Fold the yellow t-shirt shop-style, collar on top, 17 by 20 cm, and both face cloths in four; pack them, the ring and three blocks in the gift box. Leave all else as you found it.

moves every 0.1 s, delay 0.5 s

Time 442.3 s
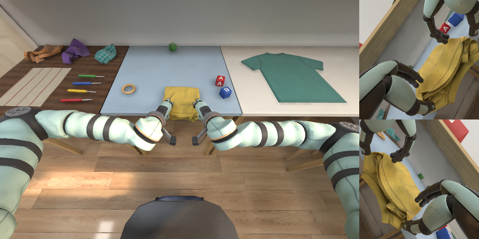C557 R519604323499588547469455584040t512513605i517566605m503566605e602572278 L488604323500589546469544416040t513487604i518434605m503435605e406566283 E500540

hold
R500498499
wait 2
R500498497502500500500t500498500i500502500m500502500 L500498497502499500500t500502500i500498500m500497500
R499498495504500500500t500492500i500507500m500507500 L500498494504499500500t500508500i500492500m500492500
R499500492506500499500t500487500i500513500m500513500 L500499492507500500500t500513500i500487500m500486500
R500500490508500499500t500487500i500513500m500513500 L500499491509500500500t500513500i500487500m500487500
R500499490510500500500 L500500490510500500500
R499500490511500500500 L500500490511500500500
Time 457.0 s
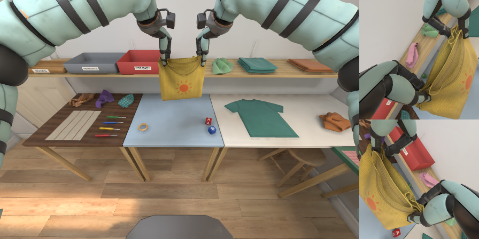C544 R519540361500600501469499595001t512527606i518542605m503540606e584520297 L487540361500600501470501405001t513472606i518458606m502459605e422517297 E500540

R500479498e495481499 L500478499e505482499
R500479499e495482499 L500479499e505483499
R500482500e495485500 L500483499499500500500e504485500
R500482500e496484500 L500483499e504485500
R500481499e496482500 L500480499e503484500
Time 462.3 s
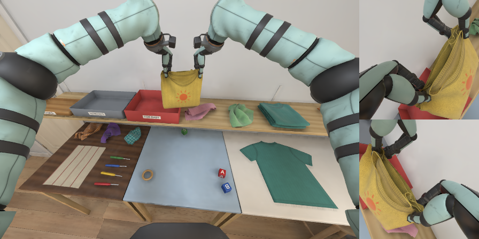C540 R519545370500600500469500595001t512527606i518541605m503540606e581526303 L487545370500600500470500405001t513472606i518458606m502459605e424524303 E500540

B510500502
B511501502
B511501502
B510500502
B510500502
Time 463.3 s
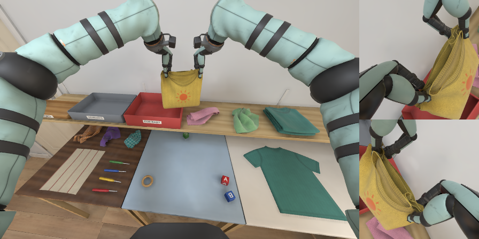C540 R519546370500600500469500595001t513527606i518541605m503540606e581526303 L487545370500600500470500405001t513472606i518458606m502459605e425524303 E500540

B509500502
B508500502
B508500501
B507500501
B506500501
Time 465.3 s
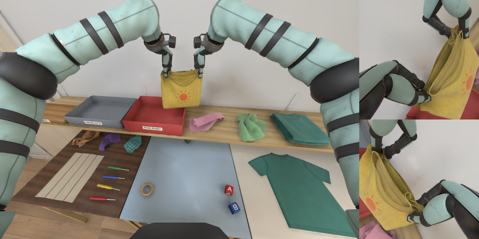C540 R519546370500600500469500595001t513527606i518541605m503540606e581526303 L487545370500600500470500405001t513472606i518458606m502459605e425524303 E500540

hold
hold
hold
hold
hold
hold
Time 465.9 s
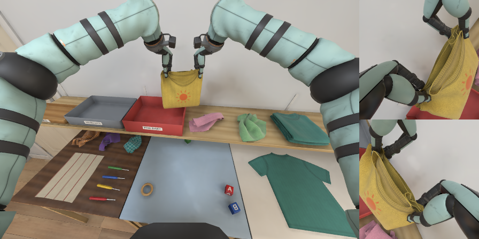C540 R519546370500600500469500595001t513527606i518541605m503540606e581526303 L487545370500600500470500405001t513472606i518458605m502459605e424524303 E500540

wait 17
R496499496 L496499497
R491499493500501500500 L491499495500501500500
R485498491500502500500 L485499492500502500500
R480498489500503500500 L480499491500503500500
R477500487500503500500 L477499490499503500500
R476500486500503500500 L476500490499503500500
R476502486500503500500 L476502491500503500500
R475504486500503500500 L476505491499503500500
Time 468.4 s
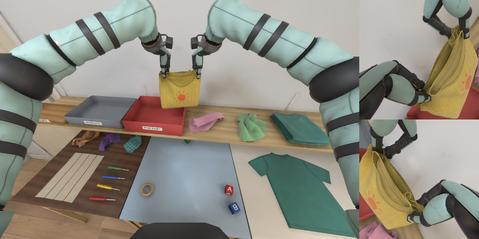C540 R515546368500600500470500595001t513527606i518541605m503540606e579525303 L484546368500600501468500405001t513472606i518458605m502459605e420524302 E500540

R477507487500503500500 L477508491499503500500
R479512489500503500500 L479511492500503500500
R487515491500502500500 L486514494500502500500
R495518494 L495518496499502500500
R500522497 L500522497
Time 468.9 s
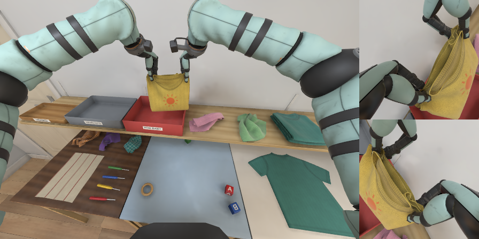C540 R504547362500600500475500597002t513527606i518542605m503540606e574523304 L473547365500600501463501407001t513472606i518458605m502459605e410526299 E500540

R503525498 L502525498
R503527498 L502527498
R501526498 L501526498
R500523498 L501523498
R500521498 L500521499
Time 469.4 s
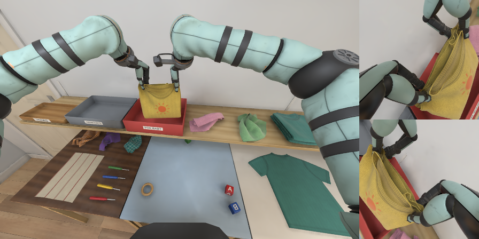C540 R496557358500600500479500598001t512527606i518541605m503540606e570525306 L465557362500600500459500409001t513472606i518458605m502459605e400533295 E500540

R501516498 L501516499
R501511498 L501510498
R502505499 L501505498
hold
hold
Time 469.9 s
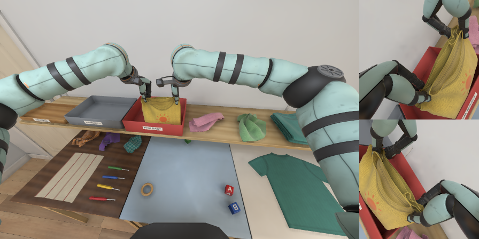C540 R496571358500600500479500598001t513527606i518541605m503540606e571532307 L465572361500600500459500409001t513472606i518458605m502459605e397540295 E500540

hold
hold
hold
hold
hold
hold
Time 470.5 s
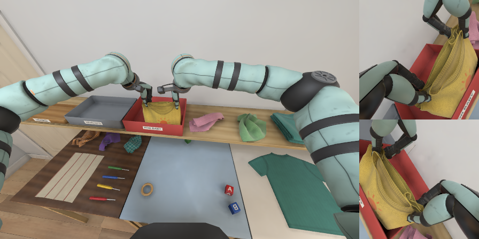C540 R496575358500600500479500598001t513527606i518541605m503540606e571534308 L465575361500600500459500409001t513472606i518458605m502459605e397542295 E500540

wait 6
R502500501500501500500 L502499502
R503501505 L502501505
R503503509499500500500 L502503509499500501500
R503505512498500500500 L503505513498500501500
R503506515498500500500 L503506515
R503508515498500501500 L503507515499500500500
R503509514 L503508514498499500500
R502509513499500500500 L503509513
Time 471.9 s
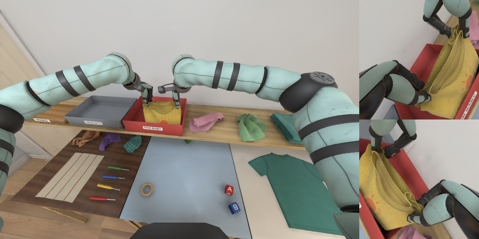C540 R497576361500600499479501598001t512527606i518541605m503540606e571535309 L465576364500600499459499409001t513472606i518458605m502459605e399543297 E500540

R502510513499500500500 L503510513499500501500
R503510513499500500500 L502511513
R503511513499500500500 L502511512499500500500
R503512513 L502511512499500500500
R502512512499500501500 L502512512
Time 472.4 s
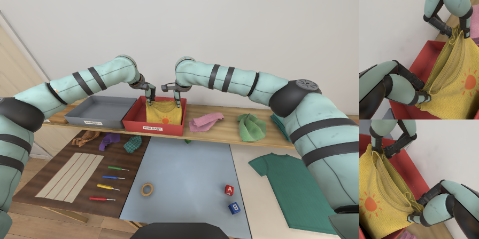C540 R498581369500600495480505598001t512527606i518541605m503540606e567540309 L466581373500600495460495409001t513472606i518458605m502459605e405546301 E500540

R502511511 L502512512499500501500
R502512510499500500500 L502512511
R503513510 L503512510499500500500
R502513510499500500500 L502513510
R502513510 L502513510
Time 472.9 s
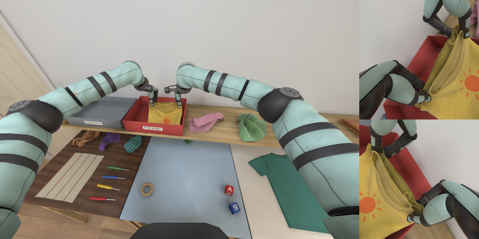C540 R499588377499600492480508598001t512527606i518541605m503540606e562546310 L467588380499600492459493409001t513472606i518458605m502459605e412550304 E500540

R502513510 L501513510500500501500
R502514510 L502513510
R502514510 L503514509
R502513509 L502514508
R502513506 L501513507
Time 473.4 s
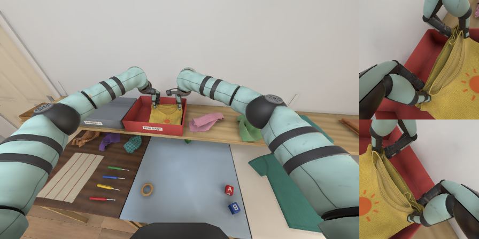C540 R499595383499599490480510597001t512527606i518541605m503540606e557550311 L468595386499600490459491409001t513472606i518458605m502459605e419554307 E500540

R502512504502500500500 L501512505502500500500
R502510503 L501509503
R501506501 L501506501
R501502499 L501502499501499500500
hold
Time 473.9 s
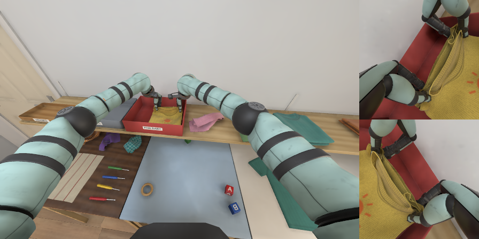C540 R500605390499599489479510597001t512527606i518541605m503540606e547556310 L468605393499599490459490409001t513472606i518458605m502459605e430559309 E500540

L500499498
hold
hold
hold
R501498496 L501499497
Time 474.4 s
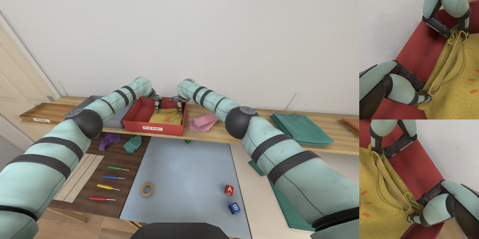C540 R500608392499600491479509597001t512527606i518541605m503540606e544558309 L469608395499600492460492409001t513472606i518458605m502459605e432560309 E500540

hold
R502499496
hold
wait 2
R501498498501501500500t503531487i498483492m501491495 Lt503469486i497517491m502507496
R501498499t501514495i499498498m500505499 Lt501485494i499502498m502496499
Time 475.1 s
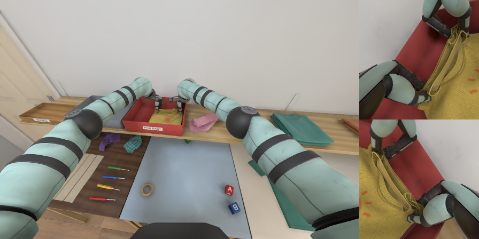C540 R500608391499600491479509597001t512527606i518541605m503540606e545558309 L469608395499600492460492409001t513472606i518458605m502459605e431561309 E500540

R501498499501500500500t500494499i500515501m500520502 L500498499501501500500t500506499i500485501m500483501
R501498499502499500500t500488499i500520501m499523501 L500498500t499514499i500482500m502479500
R501498500t501486499i500521499m499519499 L501498500502500499500t499517499i499482499m502481499
R502498500502500500500i500515498m500509498 L501497500t499512499i499487498m502489499
R501498500t500496499i500506499 L500497500502500500500t500504500i499494500m501496500
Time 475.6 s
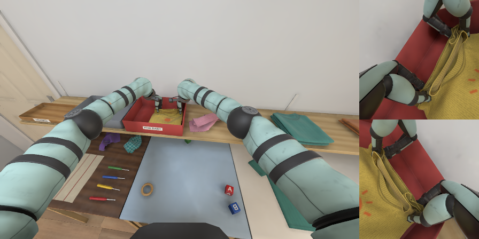C540 R500608391499600492480508598002t513527606i518541605m505540606e545558309 L469608395499600492460492409001t513472606i519458606m502459605e431561309 E500540

R501498500502500500500 L501497499502500500500i500499500
R501497499503500500500t500501500 L501498499503500500500
R501497499503500500500 L501498500
R502497499502500500500 L500497500502500500500
R502498499502500500500 L500497500502500500500
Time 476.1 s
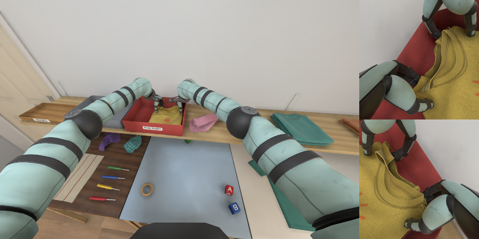C540 R500608393499600495480505598037t513514604i517564605m504564605e545558309 L469608396500600494459494409036t512485604i518437605m504436605e431561309 E500540

R501498499 L500498499502500500500
R501498498501500500500 L501498499
hold
hold
hold
